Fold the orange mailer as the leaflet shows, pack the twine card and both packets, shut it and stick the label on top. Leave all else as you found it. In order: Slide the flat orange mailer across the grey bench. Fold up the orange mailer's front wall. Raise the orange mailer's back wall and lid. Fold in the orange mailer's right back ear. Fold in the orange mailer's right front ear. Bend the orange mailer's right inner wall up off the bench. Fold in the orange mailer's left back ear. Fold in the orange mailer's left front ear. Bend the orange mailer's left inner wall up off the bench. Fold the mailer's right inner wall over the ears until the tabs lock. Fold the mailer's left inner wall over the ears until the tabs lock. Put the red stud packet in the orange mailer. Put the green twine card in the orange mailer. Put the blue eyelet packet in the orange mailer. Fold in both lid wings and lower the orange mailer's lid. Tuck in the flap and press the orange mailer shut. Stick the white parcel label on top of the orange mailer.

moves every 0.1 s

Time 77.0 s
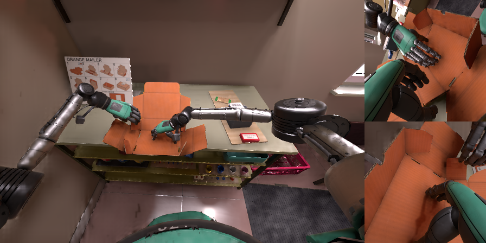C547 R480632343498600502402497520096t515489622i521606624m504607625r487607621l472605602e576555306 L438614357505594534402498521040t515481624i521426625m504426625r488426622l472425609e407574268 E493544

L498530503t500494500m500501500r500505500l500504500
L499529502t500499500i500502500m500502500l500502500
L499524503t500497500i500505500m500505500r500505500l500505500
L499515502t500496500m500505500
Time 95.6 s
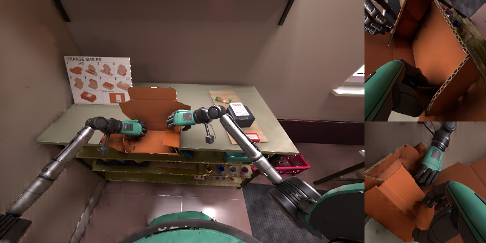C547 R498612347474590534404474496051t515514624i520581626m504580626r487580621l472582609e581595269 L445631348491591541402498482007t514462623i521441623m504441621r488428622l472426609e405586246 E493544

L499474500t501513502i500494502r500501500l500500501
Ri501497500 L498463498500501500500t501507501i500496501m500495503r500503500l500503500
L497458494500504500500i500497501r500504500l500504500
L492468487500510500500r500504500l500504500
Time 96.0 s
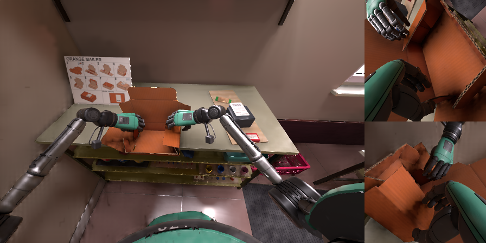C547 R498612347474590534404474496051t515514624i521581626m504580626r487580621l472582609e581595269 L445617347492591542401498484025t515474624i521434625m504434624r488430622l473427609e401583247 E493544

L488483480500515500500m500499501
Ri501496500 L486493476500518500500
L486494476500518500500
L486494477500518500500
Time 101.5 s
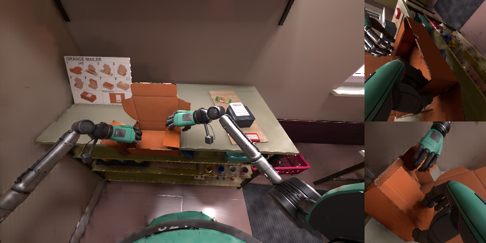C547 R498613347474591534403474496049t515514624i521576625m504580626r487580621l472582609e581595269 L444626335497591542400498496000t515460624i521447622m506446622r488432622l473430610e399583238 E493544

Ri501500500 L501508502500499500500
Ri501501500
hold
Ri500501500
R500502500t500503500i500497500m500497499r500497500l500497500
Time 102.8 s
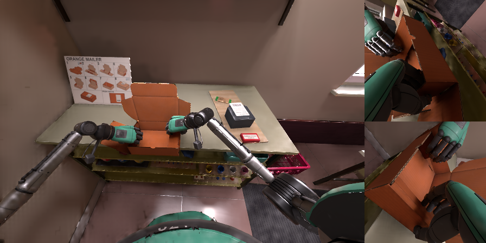C547 R497621347500591541400498503038t515519624i521574625m504569625r487569621l472570609e578595271 L444628336496591542400498495000t513459623i521447622m505445622r488432622l473430610e399584238 E493544

R503505500505501499500t501509499i500497500m500499500
R504505500505500500500
R503505500505500501500
R503504500505499501500i500496500m500497500r500498500l500499500
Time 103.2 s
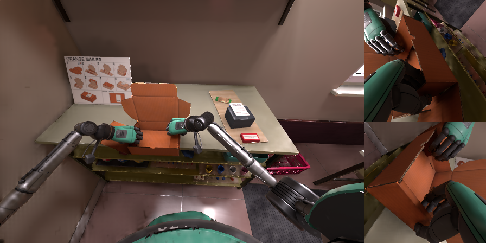C547 R497623347500588547400498503031t515525624i521573625m504569625r487567621l472569609e580596268 L444628336496591542400498495000t513459623i521447622m505445622r488432622l473430610e399584238 E493544

R503505500505499501500t500504499m500497499l500498500
R503505500506499501500t501505499i500495499m500497499
R503505500506499501500t501506499i500495499m500497499r500498500l500498500
R504505499505499501500t501506499i500495499
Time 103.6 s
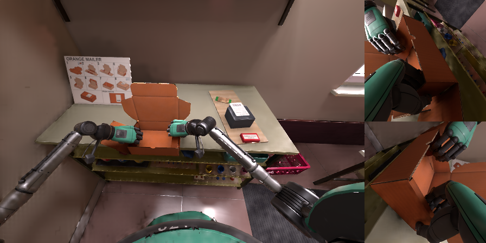C547 R498624347497584554400496501026t515527623i521570625m504567625r487565621l472567609e582596265 L444628336496591542400498495000t513459623i521447622m505445622r488432622l473430610e399584238 E493544

R503505500505500501500t501507499i500495499m500497499
R503505500505500501500t501507499i500494499
R503504499505499501500t502507499i500494499m500496499r500499500l500499500
R503503499505499501500t502508498i500494499m500496499l500498500
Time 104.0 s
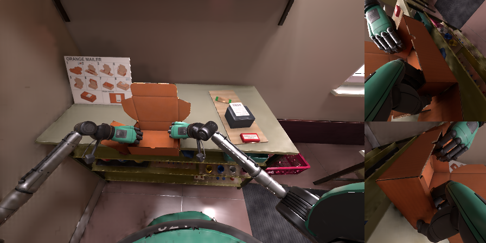C547 R499625347496580559400494500019t514532623i521567624m504565624r487564621l472566609e585597262 L444628336496591542400498495000t513459623i521447622m505445622r488432622l473430610e399584238 E493544

R502502500505499501500t502508498i500493499m500495499r500498500
R502502500506499501500t503509498i500493499m500495499l500498500
R502502499506499501500t503509498i500493499m501495499r500498500
R502501499505499501500t503511498i500493499m501495499r500498500l500498500
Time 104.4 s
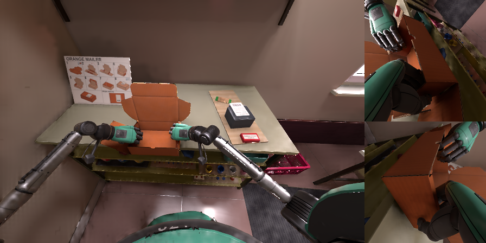C547 R500625346494575565400493498012t515535622i521563624m504562624r488562621l472564609e587597259 L444628336496591542400498495000t513459623i521447622m505445622r488432622l473430610e399584238 E493544

R502501500505499501500t503512496i500493498m500494498r500497500l500498500
R502501499505499501500t503512496i499493498m500493498r500497500l500497500
R501501499503499501500t503513496i499493498m500493498r500497500l501497500
Rm500493498r500497499
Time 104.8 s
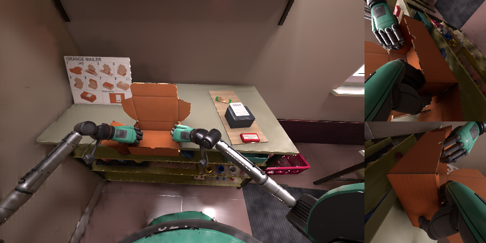C547 R501625346492571570400492497005t514539621i520559623m504559624r487560622l472561609e589597258 L444628336496591542400498495000t513459623i521447622m505445622r488432622l473430610e399584238 E493544

Rt504514495i500493498m500492497r501496499l500498500
Rt505516494i500492498m500491497l500498500
Rt505518493i500491497m501491496l500498500
Rt505519492i500490496m501491496r500496498l500498500
Rt505521491i499490496m501490495l500498500
Rt505522491i499489496r500496498
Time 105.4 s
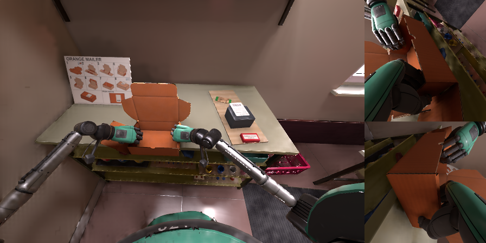C547 R500625346492571570400492496004t515539622i521557624m504558625r488559621l472558610e589596258 L444628336496591542400498495000t513459623i521447622m505445622r488432622l473430610e399584238 E493544

Rt506523490m501489495l501498499 L500501500
Rt506524489i500488495l501497499 L500498500
R502501503t506525489 L502495502
R510501514500497500500t506524490l500499500 L512494509500497500500
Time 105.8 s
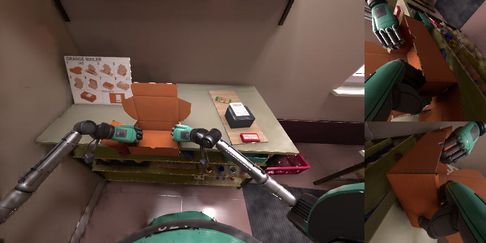C547 R501625347491571569400492496004t515539622i521557624m505557625r488558621l472557609e589596258 L445627336496591542400498495000t514459623i521447623m505445622r488432622l473430610e399584238 E493544

R520502528500494500500t505523490i499489496e514485522 L523496516500494500500
R527502537500493501500t505522490i499490496 L530499521501492500500
R528502538500493501500t505520491l501499500 L531500523501492500500
R528502538500493500500t505519492i499491496m500490495 L531500522500492500500
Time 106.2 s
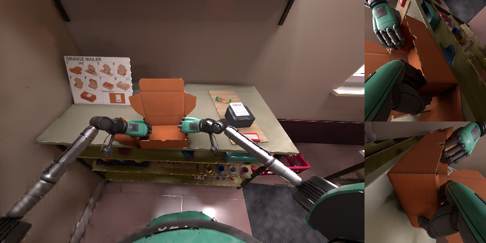C547 R510625360484571568401492485004t515539623i521557624m505557625r488558621l472557609e594589268 L456627344492591541401498485000t514459623i521447622m505445622r488432622l473430610e405587245 E493544

R527502537500493500500i499491497 L530499522500492499500
R528502537500493500500t504518493 L530499522501492499500
R526502535500493501500 L529499520501492500500
R517502524i500491497 L519500513
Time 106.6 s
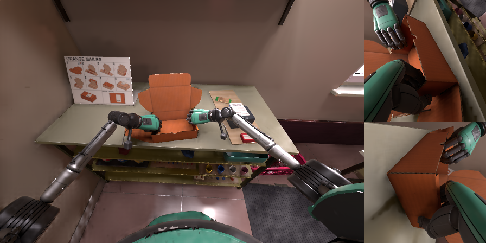C547 R520625374477571566403492475004t515538623i520557624m505557625r488558621l472557609e594584276 L467626352488591540403498475000t514459623i521447623m505445622r488432622l473430610e414589254 E493544

L508500505
Rt505517493i500492497r500497499
hold
hold
R501502501500500500500 L500500501
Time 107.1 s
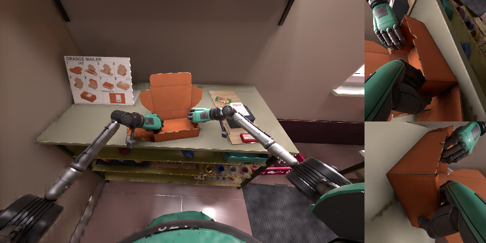C547 R521625375477571566403492475004t515538623i521557624m505557625r487558621l472557609e593584278 L468626353487591540403498474000t514459623i521446623m505445622r488432622l473430610e416590255 E493544

R501504500t504514495i499495498m500492496 L500502501t502486494
R501508499t504512496i499496498 L500506501
R501513499t504510497i500496499 L500508500
R501517499499501500500t505509497i500497499m500493496
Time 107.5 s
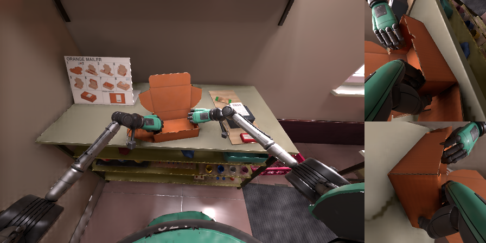C547 R520626376476570567404492475004t514538623i521557624m504557625r487558621l472557610e592584278 L468628353488590541403498474000t514460623i521447623m505446622r488432622l473430610e416590255 E493544

R501521499t502510497m500496499r501499500 Li500503499m500506497
R501524500
R502522500t503510497
Rt505509497m500497499
